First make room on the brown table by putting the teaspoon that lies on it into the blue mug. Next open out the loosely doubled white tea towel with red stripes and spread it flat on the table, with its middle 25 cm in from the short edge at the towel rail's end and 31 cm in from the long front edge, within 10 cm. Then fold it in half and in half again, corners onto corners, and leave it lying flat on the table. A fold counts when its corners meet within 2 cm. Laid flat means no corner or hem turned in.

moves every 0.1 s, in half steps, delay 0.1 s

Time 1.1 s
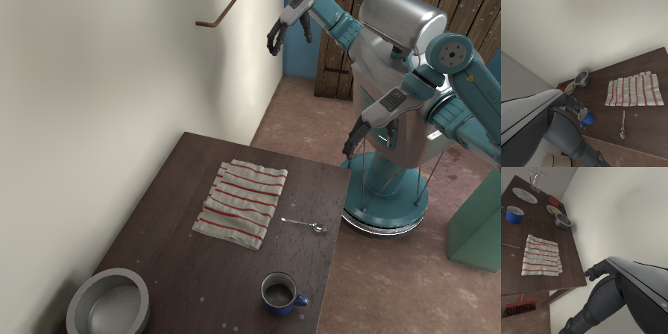C551 R521637469500600500410500457096t515488623i521606624m504606625e524620543 L556638374500600500590500543096t515512623i521394624m504394625e627633351

hold
Lm500502500
Li498500500m500519499
Li496500500m500544485
Li495500500m501555462
Lm502541456
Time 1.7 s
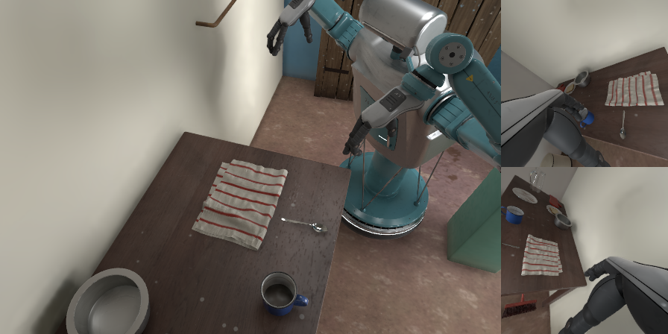C551 R521637469500600500410500457096t515488623i521606624m504606625e524620543 L556638374500600500590500543086t515512623i518395624m504427618e627633351

Li498500500
Lm501504487
Lm501501493
Li500501500m500500495
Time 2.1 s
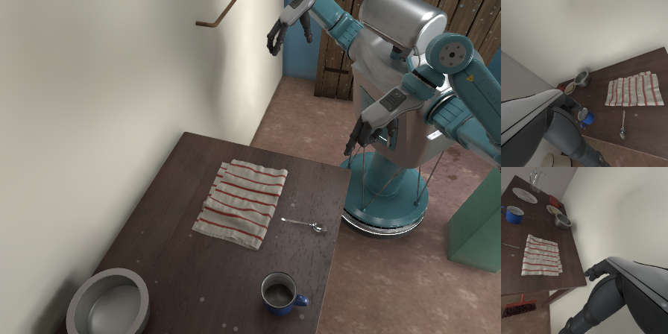C551 R521637469500600500410500457096t515488623i521606624m504606625e524620543 L556638374500600500590500543072t515512623i516395624m506456578e627633351

L497506501500498500500t500494501i500506501
L493514500500496500500t500489501i500511501
L486526500500492500500t500488501i499514498
L478538498500488500500t500489499i499514492
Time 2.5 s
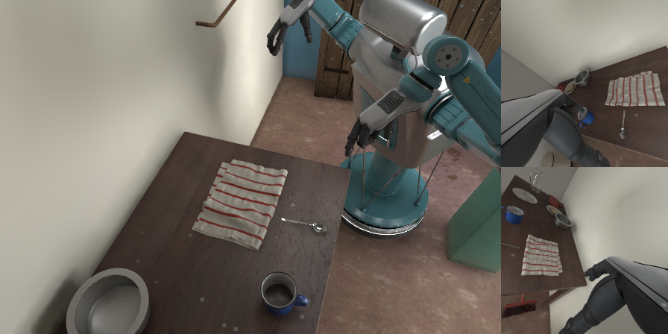C551 R521637469500600500410500457096t515488623i521606624m504606625e524620543 L555640374500600500589500545059t515504624i516404625m506456574e627634351

L472550499500486500500t500489494i500513485
L469554500500486500500t500488485i501511485
L468556502500484500500t500489484i501510491
L468556502500484500500t500491488i501510497
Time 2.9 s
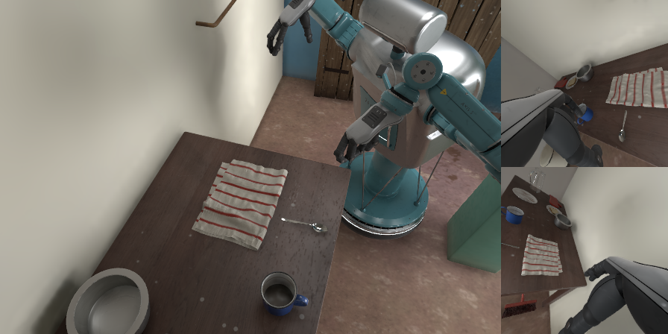C551 R521637469500600500410500457096t515488623i521606624m504606625e524620543 L549651374500600500584500554034t516488615i516422609m506456574e624636350

L469556500500484500500t501489494i501510499
L469556500500484500500t502490498i501505500e481506500
L469556500500484500500t502489500i501505500
L469554500499484502500t500501500i501502499
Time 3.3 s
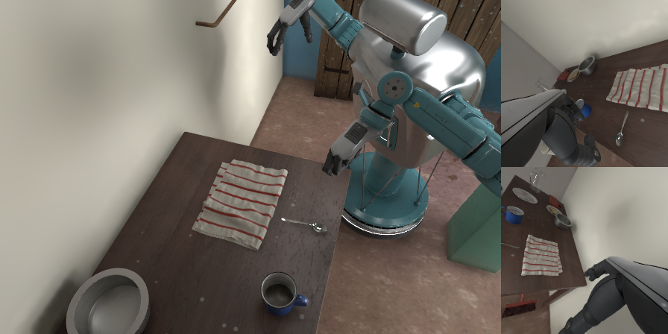C551 R521637469500600500410500457096t515488623i521606624m504606625e524620543 L543663374500600500577500564017t517476606i517432608m506456574e619638350

L469556500499484502500t499497498i501508496m500500497
L469556500500484500500t500502500i500502500m501500500
L469556500500484500500t500498500m500500501
L469556500500484500500t501498501
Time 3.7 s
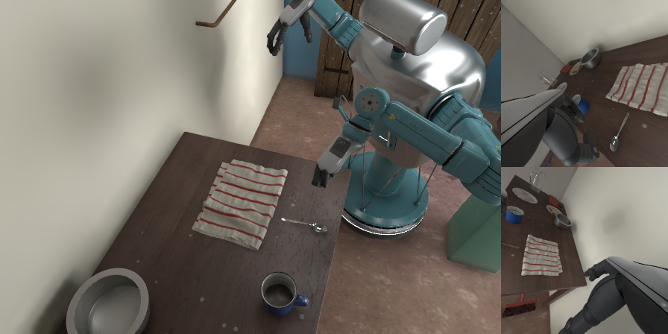C551 R521637469500600500410500457096t515488623i521606624m504606625e524620543 L536674374500600500569500573013t517474606i518437607m506456573e613641350

L469556500500484500500t501493498i501506498m500500499e467508508
L469554500500484500500t501498500i499500500m500500501
L469554500499484502500t500499500i500499500m500500501
L469556500499484502500m500500501
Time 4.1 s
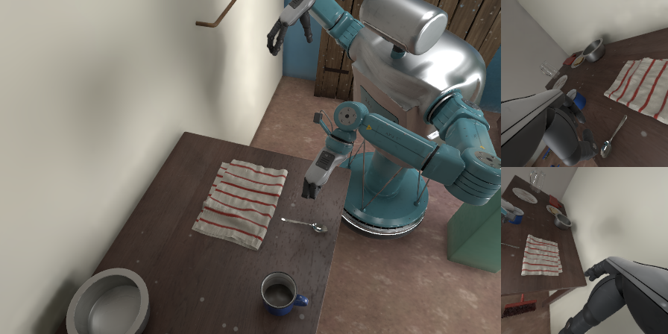C551 R521637469500600500410500457096t515488623i521606624m504606625e524620543 L530686374500600500560500580008t518470606i518438607m506457574e606643352

L468556502500484500500
L468556502500484500500
L469556500500484500500
L469556500501484503500e462520516
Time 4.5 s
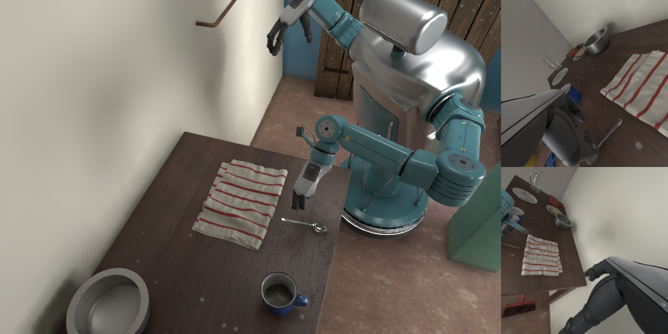C551 R521637469500600500410500457096t515488623i521606624m504606625e524620543 L523698374501600500550500587009t518470606i518436607m506456575e597648354

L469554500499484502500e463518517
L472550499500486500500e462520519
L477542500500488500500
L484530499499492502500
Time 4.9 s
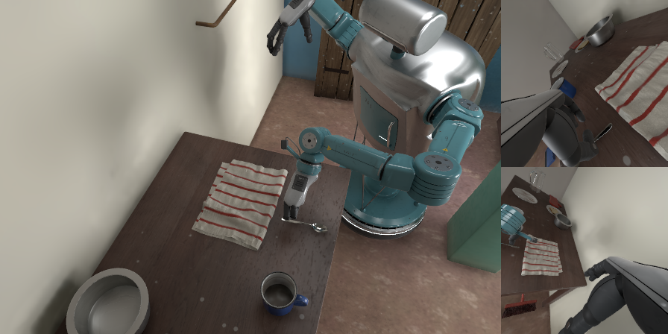C551 R521637469500600500410500457096t515488623i521606624m504606625e524620543 L517709374501600500540500592009t518470606i518436607m506456575e589652358

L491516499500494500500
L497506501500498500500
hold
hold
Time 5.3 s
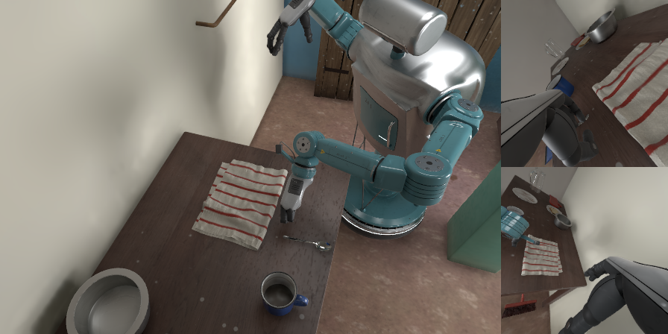C551 R521637469500600500410500457096t515488623i521606624m504606625e524620543 L515713374500600500537500593009t518470606i518436607m506457575e586654359

L501500498
L501504491
L503508480
L506514464500498500500
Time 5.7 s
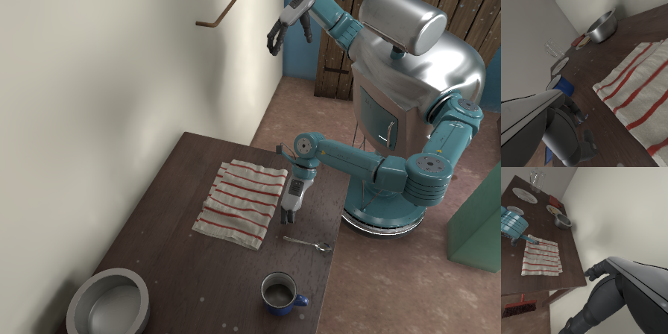C551 R521637469500600500410500457096t515488623i521606624m504606625e524620543 L515713373500600500537500593009t518470606i518436607m506457575e587655359

L509518451
L510522443502498501500
L510522445
L507516458500498500500e519504488
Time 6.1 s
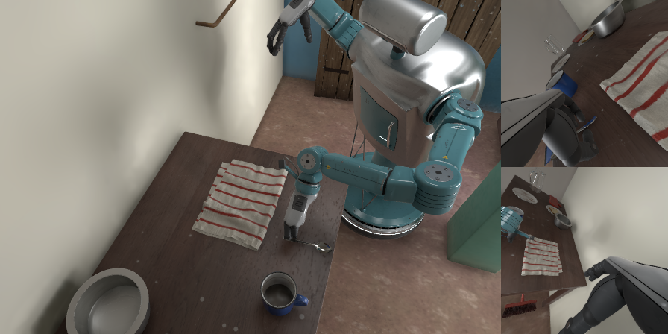C551 R521637469500600500410500457096t515488623i521606624m504606625e524620543 L517717362500600501535500594009t518470606i518436607m506457575e591657355

L505510473
L501504487
L500504496
hold
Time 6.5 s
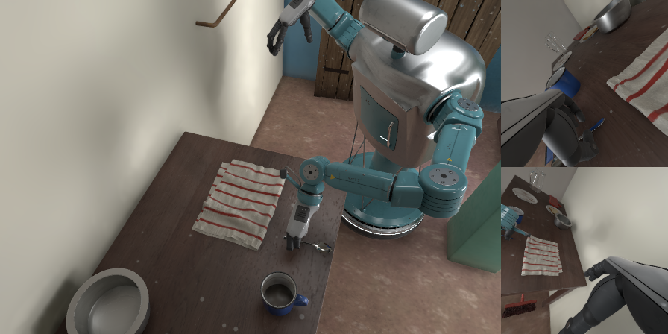C551 R521637469500600500410500457096t515488623i521606624m504606625e524620543 L518719357500600500535500594009t518470606i518436607m506457575e594658353

hold
L500506500
L500512500
L500516500
L501516503
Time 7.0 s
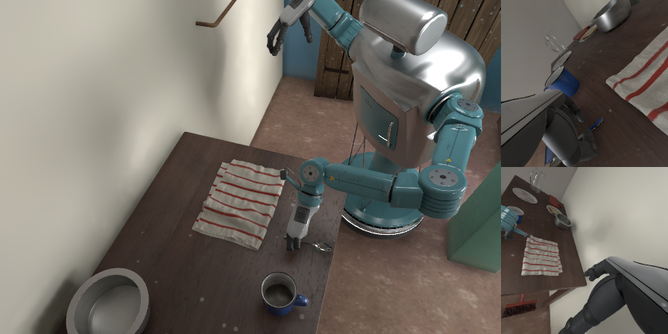C551 R521637469500600500410500457096t515488623i521606624m504606625e524620543 L518720357500600500535500594009t518470606i518436607m506457575e594659353

hold
L500504500
hold
hold
hold
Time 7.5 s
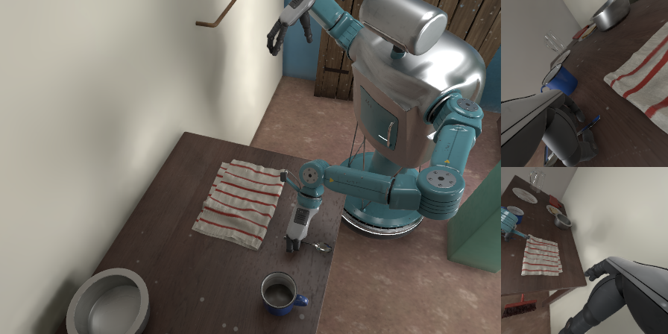C551 R521637469500600500410500457096t515488623i521606624m504606625e524620543 L518723357500600500535500594009t518470606i518436607m506457575e594660353

L500502500
L500506500
L500508500
L500510500
L500510500
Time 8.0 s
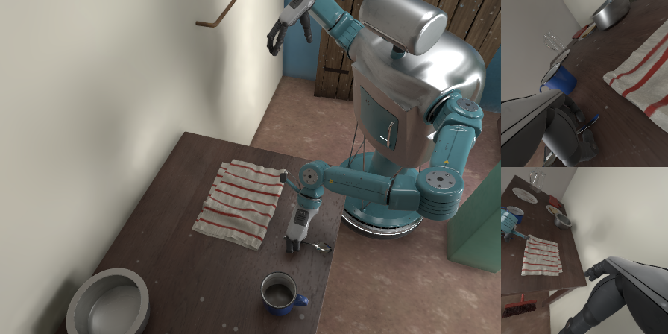C551 R521637469500600500410500457096t515488623i521606624m504606625e524620543 L518724357500600500535500594009t518470606i518436607m506457575e593661353

L500510500
L500512500
L500500500i499499501
Lt500501501
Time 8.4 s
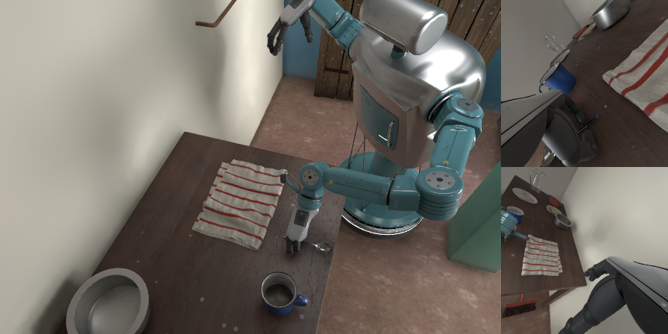C551 R521637469500600500410500457096t515488623i521606624m504606625e524620543 L518725357500600500535500594009t517470606i518436607m506457575e593661353

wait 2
Li499499501
hold
Lt500495500i500504501
hold
Li501505500
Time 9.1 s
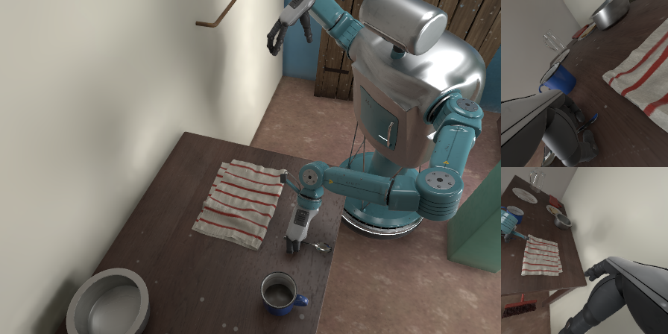C551 R521637469500600500410500457096t515488623i521606624m504606625e524620543 L518724357500600500535500594009t517470607i518436608m506457575e593661353

Lt500498500i501505500
Li501505500
Lt500498500i500505500
Lt500498500i500505500
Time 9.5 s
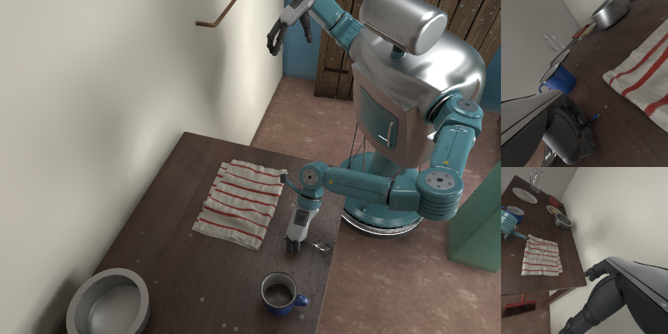C551 R521637469500600500410500457096t515488623i521606624m504606625e524620543 L518724357500600500535500594001t517466607i519442608m506457575e593661353

Lt500497500i500505500
Lt500500499i500501500
Lt501498498i501502498m500500498
Lm500500497
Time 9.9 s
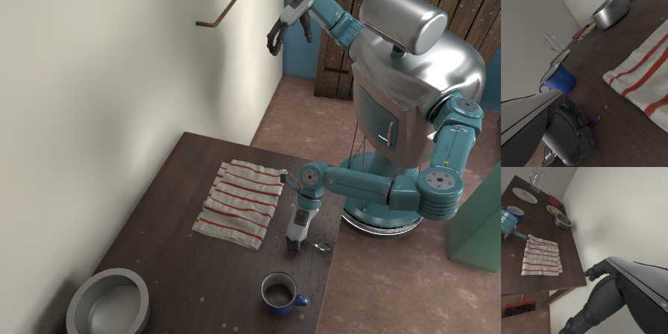C551 R521637469500600500410500457096t515488623i521606624m504606625e524620543 L518724357500600500535500594000t517465606i519445608m506457574e593661353

Lt501496498i501504498m500500497
Lm500500497
Lt500497499
L500502500i500503499m500500498
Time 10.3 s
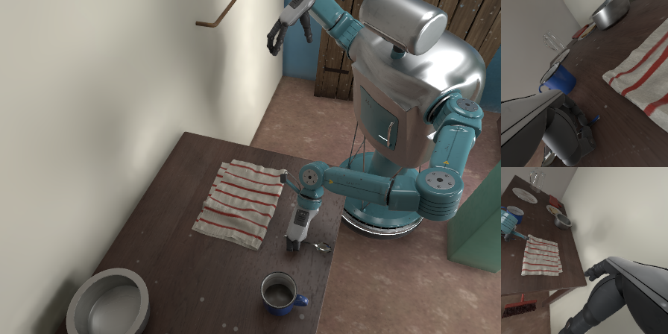C551 R521637469500600500410500457096t515488623i521606624m504606625e524620543 L518724357500600500535500594000t518464606i519446607m506456571e593661353

hold
hold
hold
hold
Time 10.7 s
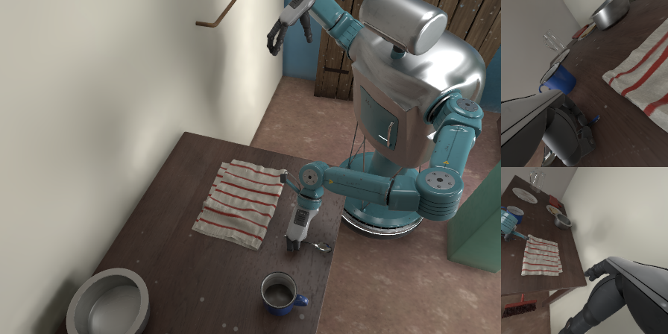C551 R521637469500600500410500457096t515488623i521606624m504606625e524620543 L518724357500600500535500594000t518464606i519446607m506456569e593661353

hold
L500498500
L500492500
L500484500
L500474500499500502500
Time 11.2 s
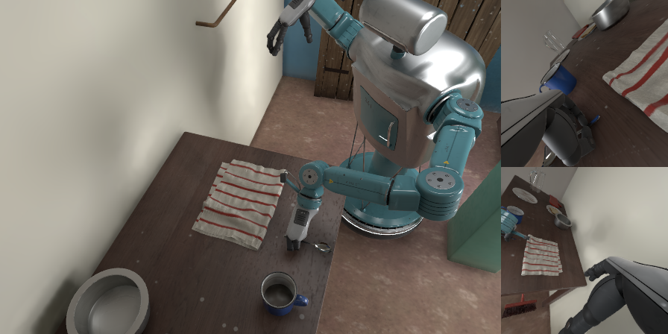C551 R521637469500600500410500457096t515488623i521606624m504606625e524620543 L518723357500600500535500594000t518464606i519446608m506457569e594661353

L498462496501500503500
L495454492502502504500
L493442489505504508500
L491430485506504513500
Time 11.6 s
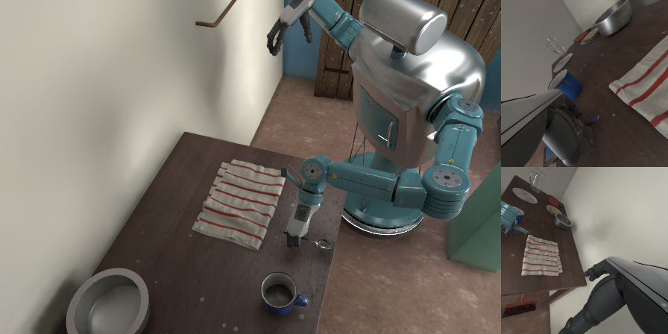C551 R521637469500600500410500457096t515488623i521606624m504606625e524620543 L517715356498600501536500593000t518464606i519446608m506457569e595658353

L490426482508504514500e526472492
L488424481508504514500e522472495
L488426478509506515500e523480493
L484434473510506518500e524490491
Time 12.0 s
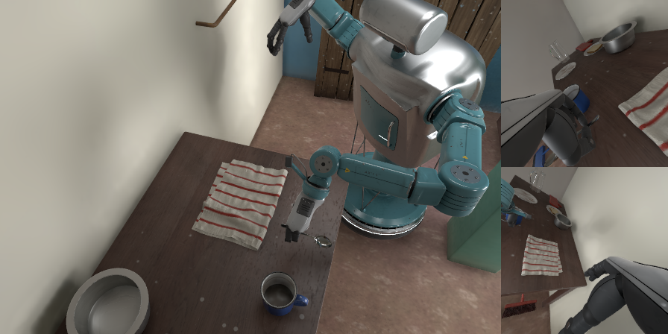C551 R521637469500600500410500457096t515488623i521606624m504606625e524620543 L514697352486599508539498592000t518464606i519446608m506457569e602652351

L479444466511508521500e524494491
L475456461513508525500
L471466456515510528500
L467476451516510531500
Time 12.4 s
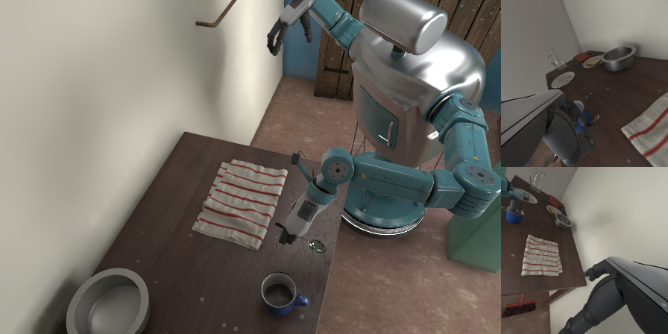C551 R521637469500600500410500457096t515488623i521606624m504606625e524620543 L509688346472595517544497590000t518464606i519446608m506457569e605652349

L466478448516510531500
L467476447516510531500
L466476448515510533500
L466478448515510533500
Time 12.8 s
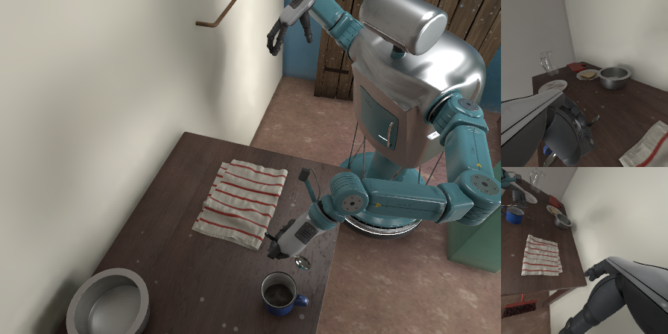C551 R521637469500600500410500457096t515488623i521606624m504606625e524620543 L501682335454583531552497585000t518464606i519446608m506457569e608656347

L467480451516510531500
L471482456515510528500
L478486467511506521500
L486490477506504513500
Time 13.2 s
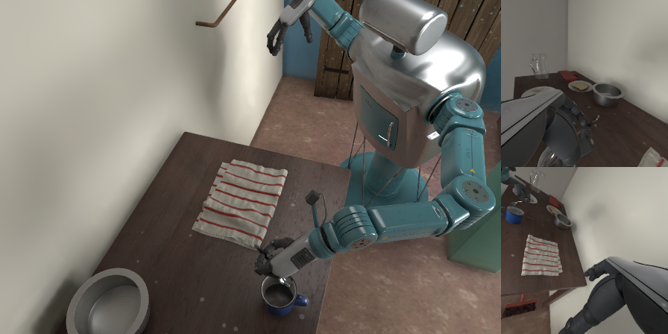C551 R521637469500600500410500457096t515488623i521606624m504606625e524620543 L494677326441568543559499581000t518464606i519446608m506457569e605661348

L492494490503502507500
hold
hold
hold
L500500500
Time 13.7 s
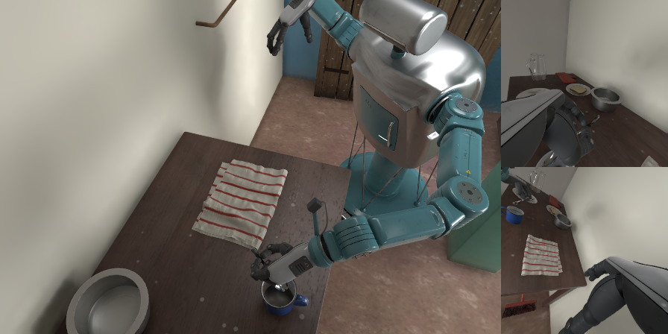C551 R521637469500600500410500457096t515488623i521606624m504606625e524620543 L493676324439565545560500580000t518464606i519446608m506457569e603663348

L500504500i501504498
L500510500
L497522501
L497536501
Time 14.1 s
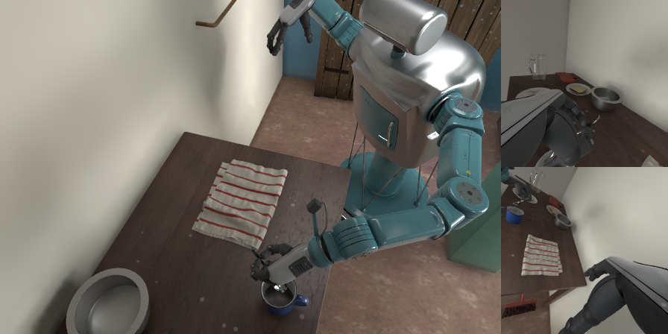C551 R521637469500600500410500457096t515488623i521606624m504606625e524620543 L493678324438565545559500580000t518464606i519447608m506457569e603663348

L497546501e504514498
L498552499e507516497
L500552500502500501500e507520497
L501554498
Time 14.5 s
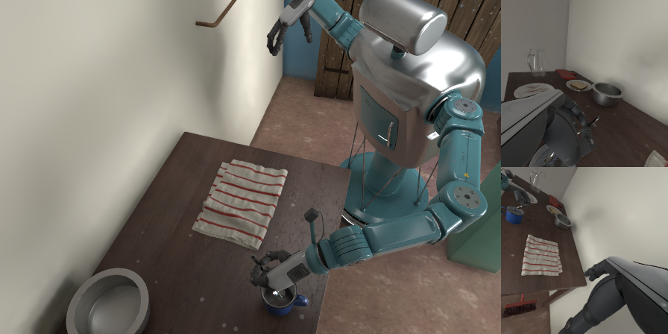C551 R521637469500600500410500457096t515488623i521606624m504606625e524620543 L492688324438565545559500580000t518464606i519447608m506457569e604667348

L502548497
L504546498
L503540499
L500532500
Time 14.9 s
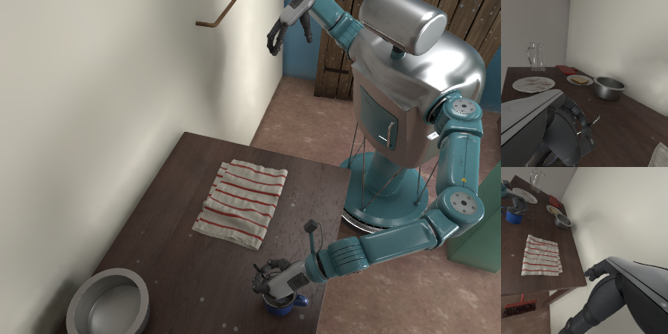C551 R521637469500600500410500457096t515488623i521606624m504606625e524620543 L493698324438564546560500580000t518464606i519447608m506457569e605672348

L500522500
L500514500
L500508500
hold
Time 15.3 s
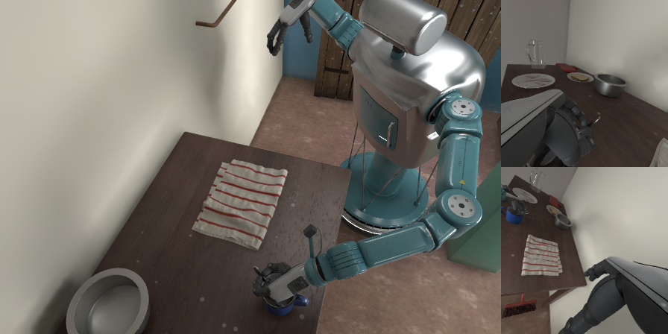C551 R521637469500600500410500457096t515488623i521606624m504606625e524620543 L493702324438564546559500580000t518464606i519447608m506457569e605674348

hold
hold
Lt500499500i500502499
Lt499500500i500501500
Lt500501500i500499500
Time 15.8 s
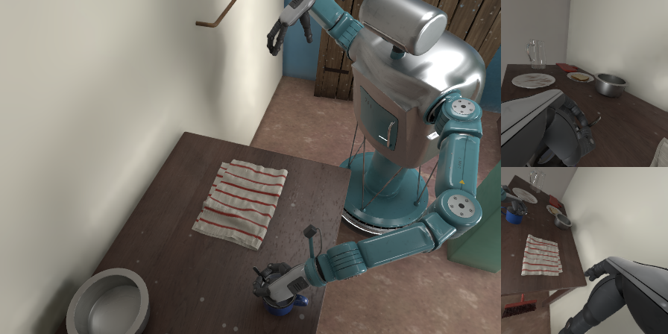C551 R521637469500600500410500457096t515488623i521606624m504606625e524620543 L493702324438564546560500580000t518464606i519447608m506457569e605674348

Lt500502500i500498500
Lt500503500i500497500
Lt500503500i500496500
Lt500508501i499489500m500500502
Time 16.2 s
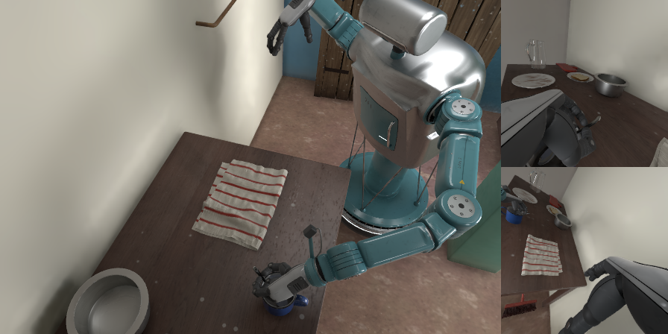C551 R521637469500600500410500457096t515488623i521606624m504606625e524620543 L493702324438564546560500580000t517466606i519445608m506457569e605674348

Lt499508500i498489499m500500503
Lt500505500i498492500m500500504
hold
hold
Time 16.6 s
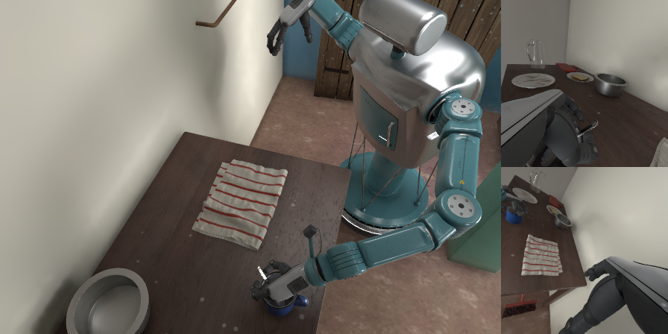C551 R521637469500600500410500457096t515488623i521606624m504606625e524620543 L493702324438564546560500580014t517474606i518434608m506457572e605674348

Lm500500501
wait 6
L501500498
L502498497
L508490495
L512480491
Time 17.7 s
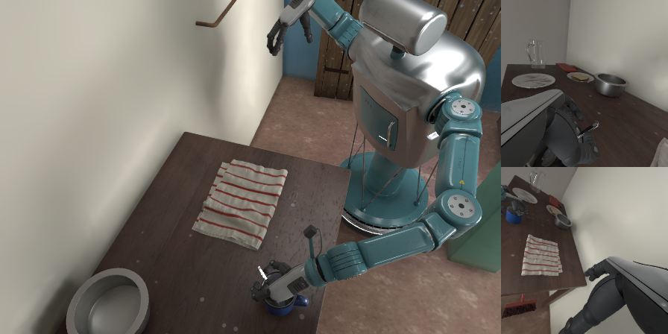C551 R521637469500600500410500457096t515488623i521606624m504606625e524620543 L493702323438564546560500580014t517474606i517433608m506457574e605674348

L520472487
L525466483
L525456483
L523444481
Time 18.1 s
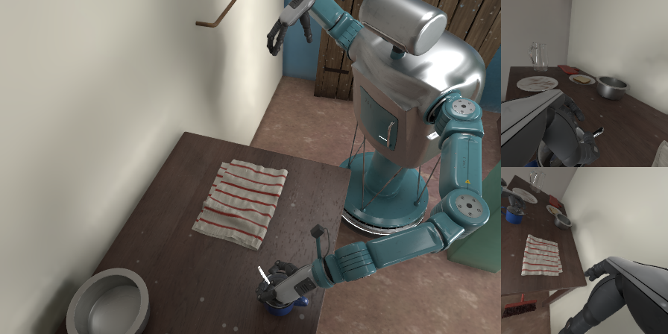C551 R521637469500600500410500457096t515488623i521606624m504606625e524620543 L497697321438564546559500580014t517474606i517433608m506457574e608672346

L518430486
L516422489e507460500
L512430491e502464501
L509448494
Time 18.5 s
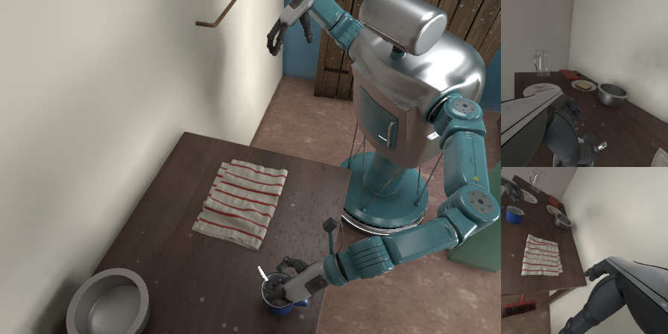C551 R521637469500600500410500457096t515488623i521606624m504606625e524620543 L501683318438564546560500580014t517474606i517433608m506457574e610666346

L504472498
hold
L500496500
hold
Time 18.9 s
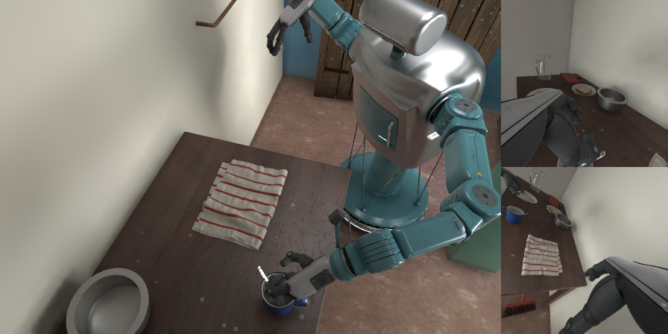C551 R521637469500600500410500457096t515488623i521606624m504606625e524620543 L502675317438564546560500580014t517474606i517433608m506457574e610663346

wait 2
Lt500502504i499496506m500500505
Lt500512514i500484515m499497521
Lt501523518i500471516m498475542
Lt501531512i503468508m498451543
